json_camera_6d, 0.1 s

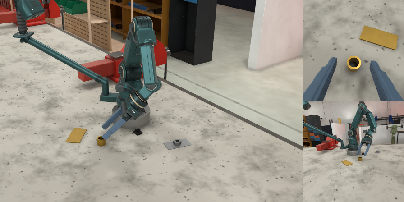R -157 102 1322, -71 67 22, -13 -43 90, 60. Camera 717, 2 -90 -43
{"arm": {"position": [-0.157, 0.102, 1.322], "rotation": [-0.692, -0.607, -0.390, -0.131, -0.426, 0.895], "gripper": 0.060}}

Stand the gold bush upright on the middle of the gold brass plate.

{"arm": {"position": [-0.161, 0.109, 1.324], "rotation": [-0.692, -0.607, -0.390, -0.131, -0.426, 0.895], "gripper": 0.060}}
